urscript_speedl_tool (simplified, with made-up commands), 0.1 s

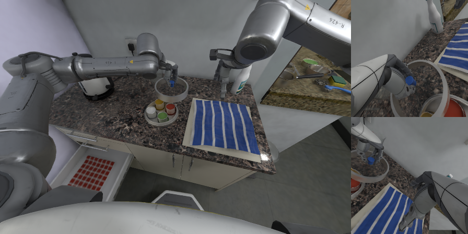R 177 289 398, 0 100 0, 13 0 99, 104, tips 9 -10 133, 25 112 135, 7 113 135, -11 113 131. L -23 372 537, 1 100 2, -56 2 -83, 18, tips 16 -34 134, 26 -68 136, 7 -68 135, -11 -63 131. Base. Camera 1375, 0 77 63, 100 0 0

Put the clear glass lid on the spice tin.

right: speedl(in_tool([0.000, 0.000, 0.000, 0.00, 0.00, 0.00]), a=5)
right: rq_move(0)
right: set_thumb([0.000, 0.000, 0.000])
right: set_index([0.000, 0.000, 0.000])
right: set_middle([0.000, 0.000, 0.000])
right: set_ring([0.000, 0.000, 0.000])
left: speedl(in_tool([0.036, 0.227, -0.006, -0.01, 0.03, 0.26]), a=5)
left: rq_move(247)
left: set_thumb([0.000, 0.000, 0.000])
left: set_index([0.000, 0.000, 0.000])
left: set_middle([0.000, 0.000, 0.000])
left: set_ring([0.000, 0.000, 0.000])
set_base([0.000, 0.000, 0.00])
